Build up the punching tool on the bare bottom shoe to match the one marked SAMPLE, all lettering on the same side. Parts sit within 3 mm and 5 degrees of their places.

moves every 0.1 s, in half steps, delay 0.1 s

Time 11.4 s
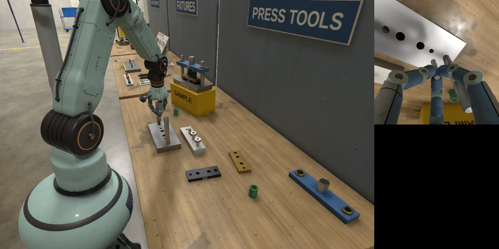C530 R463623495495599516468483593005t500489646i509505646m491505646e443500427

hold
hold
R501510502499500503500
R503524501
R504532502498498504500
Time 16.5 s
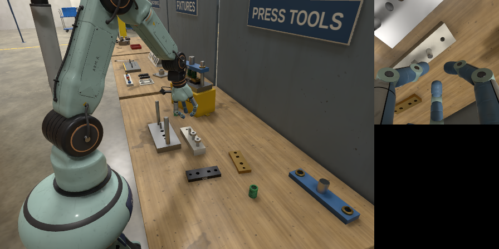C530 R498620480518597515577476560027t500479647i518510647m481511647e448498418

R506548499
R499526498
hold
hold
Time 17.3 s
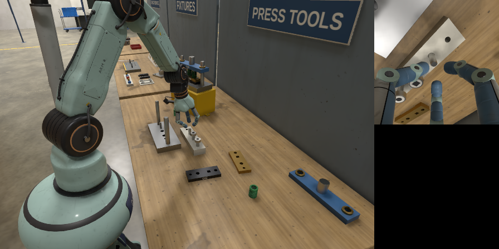C530 R499630479520597514581476554027t500479647i518510647m481511647e453502424

R499530503
R500528500
R500524500
hold
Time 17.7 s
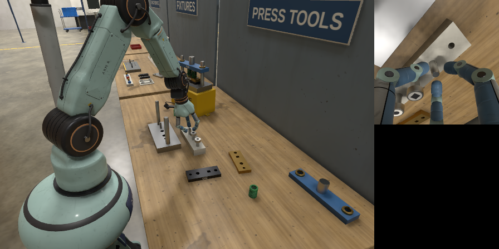C530 R499637480520597514581476554027t500479647i518510647m481511647e456506428

R500504500
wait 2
Rt500505500i495497500m504497500
hold
Rt500505500m505497500
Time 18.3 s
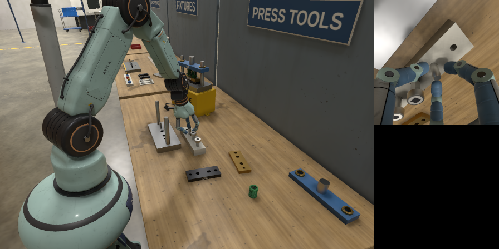C530 R499638480520597514581476554026t500480647i518510647m481511647e457506429

Rt500505500i495497500m505497500
Rt500505500i495497500m505498500
Rt500505500i495497500m505497500
Rt500503500i495497500m503499500
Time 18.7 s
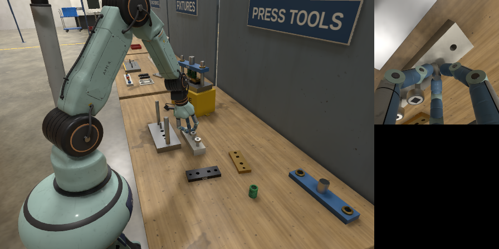C530 R499638480520597514581476554012t500486647i512507647m487507647e457506429

Rt500502498i496498497m504497497
Rt500505497i492495495m508495495
Rt500509495i488493492m512493492
Rm512494494
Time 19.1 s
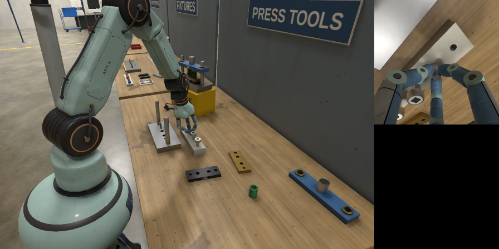C530 R499638480520597514581476554009t500487647i510505647m488506647e457506429

Ri489495494m511494494
hold
hold
R500482500
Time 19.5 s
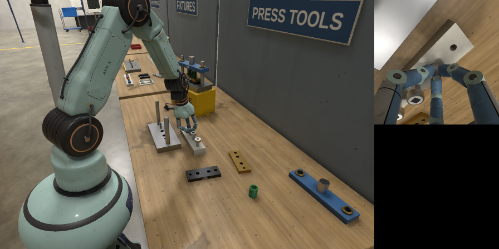C530 R499638480520597514581476554008t500488646i510505647m489506646e457506429

R500462500
R500440500500502500500
R497426499500506500500
R489410497498518501500
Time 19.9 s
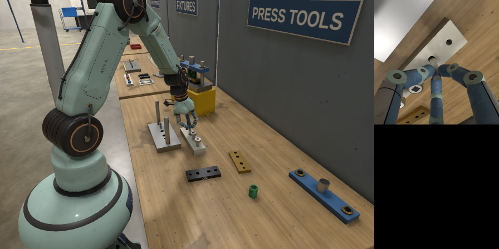C530 R499630480520597514581476553008t500488646i510505647m489506646e454503425

R481400495498534501500
R471406495498554501500
R464422492499568503500
R461440491499574503500
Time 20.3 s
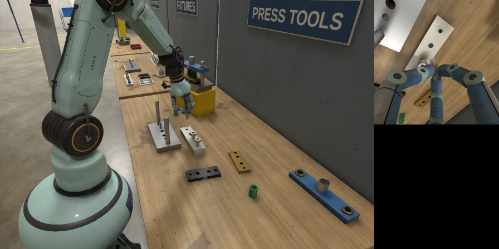C530 R495610479522597508592476532008t500488646i510505647m489506646e444495416

R461454491498576504500
R463466493500574504500
R463472493500574504500
R463478490499574503500
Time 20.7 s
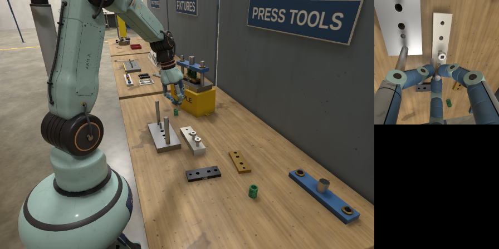C530 R487600476521598496595479479008t500488646i510505647m489506646e439493413

R463486490501574502500
R463502490501576502500
R463522490502574503500
R465554493502566503500
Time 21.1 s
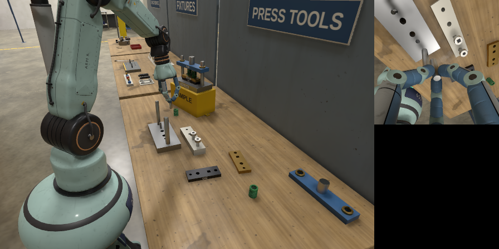C530 R479597474514598487569481431008t500488646i510505647m489506646e437492413

R471580495501558502500
R481596495500540500500
R492594498502522499500
R497574499
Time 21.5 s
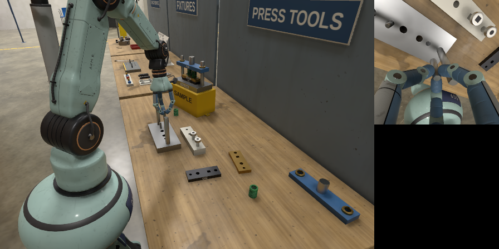C530 R472613472507598484535482408008t500488646i510505647m489506646e441496420

R499550498
R499524498
hold
hold
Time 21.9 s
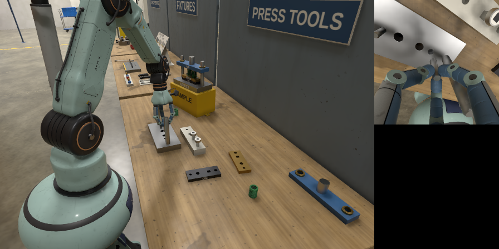C530 R472624472506599484532483407008t500488646i510505647m489506646e444500426

Ri490494494
R500502500
R500510500
R500520500
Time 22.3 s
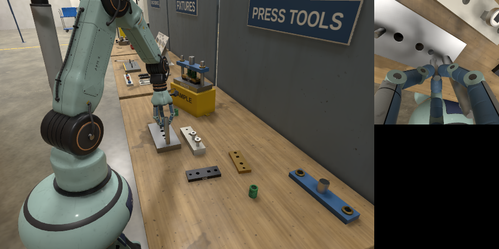C530 R472625472506599484532483407008t500488646i510505647m489506646e444500426

R500530500
R500534500501502502500
R500528500
R500520500
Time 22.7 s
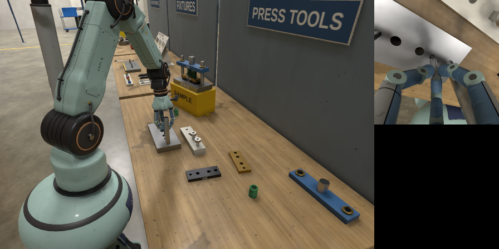C530 R472631472505599484531483407008t500488646i510505647m489506646e445502430

hold
hold
hold
R500504500
R501510502
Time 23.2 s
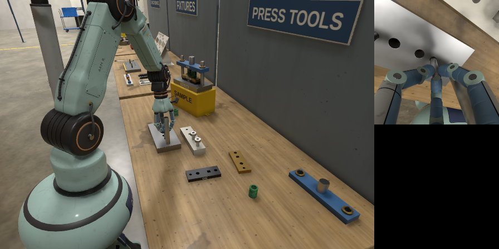C530 R472633472505599485531484406008t500488646i510505647m489506646e446503431

R501512502
R500510500
R500506500
hold
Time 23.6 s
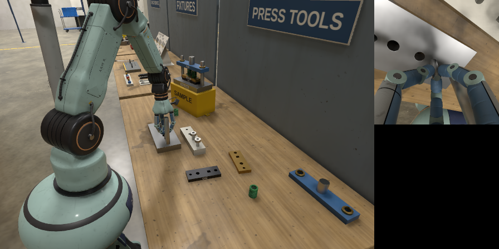C530 R472635472505599485531484406008t500488646i510505647m489506646e447504433

hold
R500504500
R500508500
R500510500500498500500
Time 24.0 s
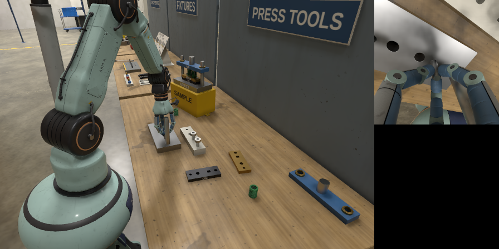C530 R472636472506599485531484406008t500488646i510505647m489506646e447505433

R500508500t500506497i492495495m508495496
R500504500t500502499i497498499m503498499
Rt500499500i501501500m499501500
Rt500497500i503502500m497502500
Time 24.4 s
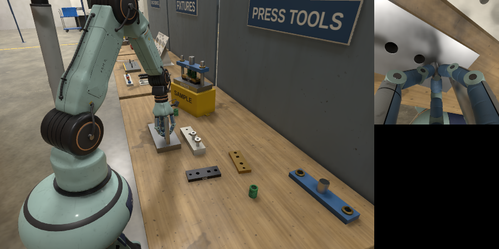C530 R472638472506599485532484407009t500487646i510505647m488506647e448506434

Rt500495500i504503500m496503500
Rt500492500i508505500m493504500
Rt500494500i506504500m495503500
Rm497502500
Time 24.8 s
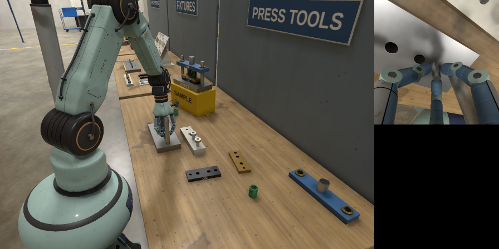C530 R472638472506599485532484407022t500481646i516509647m483510647e448506434

hold
hold
R500482500t500494500i506503500m495503500
R500462500t500482500i516509500m485509500
R499440498t500471500i525515500m475514500
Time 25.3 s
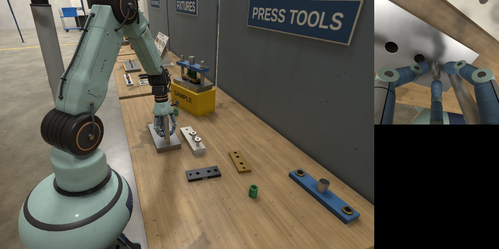C530 R472636472506599485532484407028t500478646i519511647m481511647e447505433

R501422497500498500500t500464500i531518500m468518500
R503406493500490500500t500469500i528516500m472516500
R509398488500480500500i519511499m481511499
R517400478501462502500
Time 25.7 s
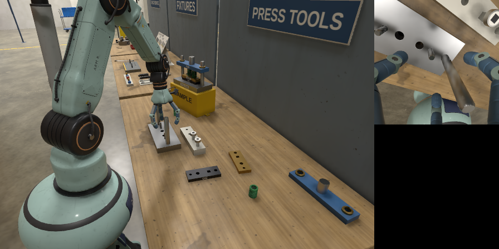C530 R472620472506599486535484408100t500440647i549529648m450528648e442498423

R523412469501446502500
R528436462501436502500
R531460459502430503500
R533482458502428503500
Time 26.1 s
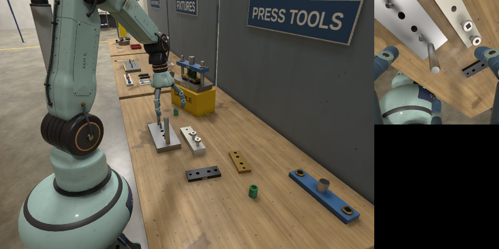C530 R477601466510599490566486427120t500432647i559534646m441534647e436491407

R533498458500428504500
R533508458500426504500
R533514458500426504500
R533520458499428503500
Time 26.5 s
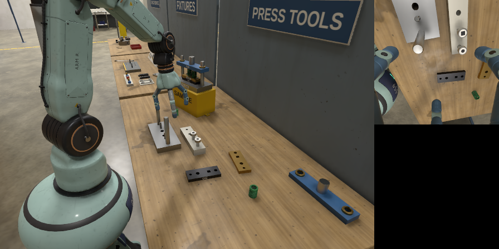C530 R484600457510599498595489472120t500432647i559534646m441534647e434489399

R534526460499428503500
R532530461499428503500
R532534461499426503500
R531536459498426504500
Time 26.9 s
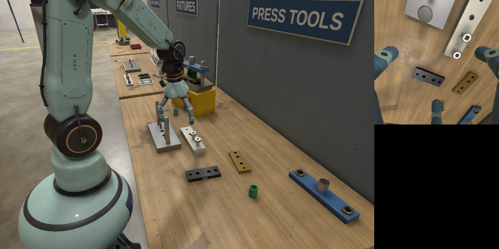C530 R491605448508600503596492525120t500432647i559534646m441534647e437489398

R533540458498426504500
R534542460497428502500
R532544461497428502500
R532544461497426502500
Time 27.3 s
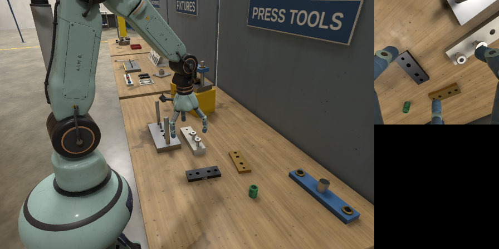C530 R498613439503600504569495572120t500432647i559534646m441534647e444491400

R532546461497426499500
R532546461497428499500
R531548459496428500500
R531556462494432499500
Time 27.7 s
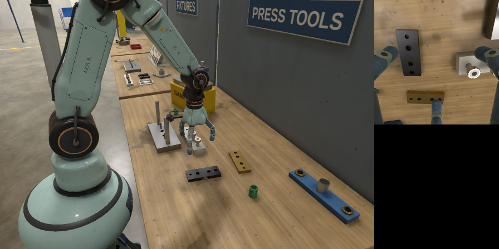C530 R505623430500600503522497597120t500432647i559534646m441534647e454495402

R527564467496442498500
R518558480499462498500
R506542491499482498500
R501522497
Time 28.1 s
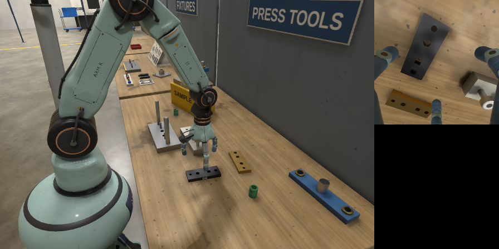C530 R511636423499600501481499598120t500432647i559534646m441534647e466501404

hold
hold
hold
R497512499
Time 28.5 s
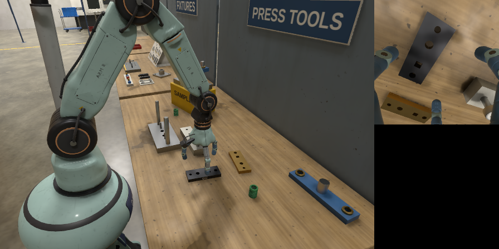C530 R511639423500600500478500598120t500432647i559534646m441534647e468502405

R494524499
R497530499
R500528500500498500500
R500526500
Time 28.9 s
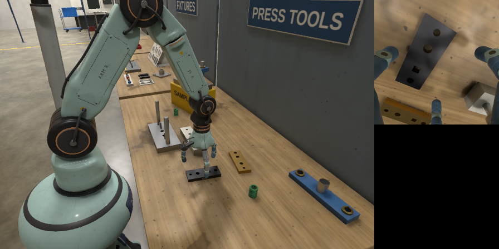C530 R510643423500600500478500598120t500432647i559534646m441534647e470505406

R500524500
hold
R500504500
hold
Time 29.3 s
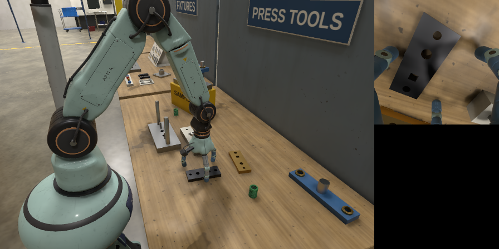C530 R510648423500600500478500597120t500432647i559534646m441534647e473507407

hold
Rt500506500i495497500m505498500
hold
Rm505497500
Ri495497500m505497500
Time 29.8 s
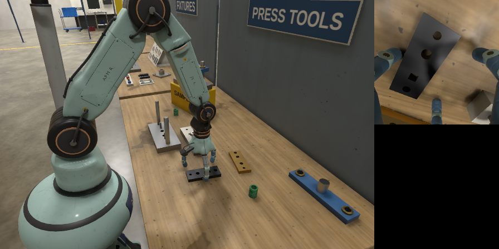C530 R510648423500600500478500597111t500437647i555532646m445532646e473507407

Ri495497500m505497500
Rt500501500i495497500m505497500
Rt500503500i495497500m505497500
Rt500504500i495497500m505497500
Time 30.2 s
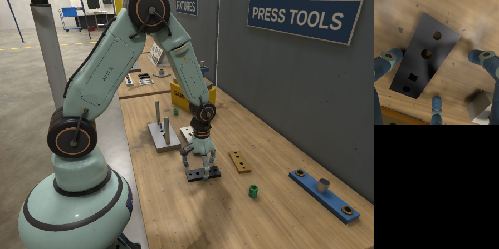C530 R510648423500600500478500597102t500438647i550529646m450529646e473507407

Rt500504500i495497500m505497500
Rt500499500i495497500m505497500
Ri495497500m505497500
Ri496497500m504497500
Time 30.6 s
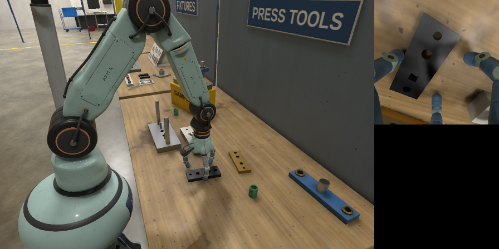C530 R510648423500600500478500597092t500440647i544526646m456526646e474507407

Ri496497500m504497500
Ri496497500m504497500
Ri496498500m504498500
Ri496498500m504498500
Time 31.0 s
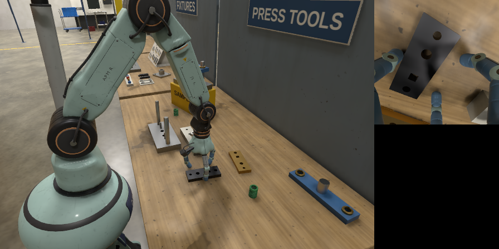C530 R510648423500600500478500597085t500439647i539522646m461522646e473507407

Ri496498500m504498500
Ri496498500m504498500
Ri496498500m504498500
Ri496498500m504498500
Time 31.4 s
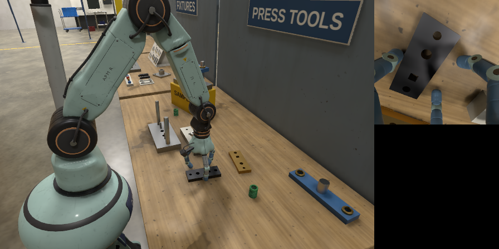C530 R510648423500600500478500597079t500439647i535520646m465520646e473507407

Ri496498500m504498500
Ri496498500m504498500
Ri496498500m504498500
Ri496498500m504498500
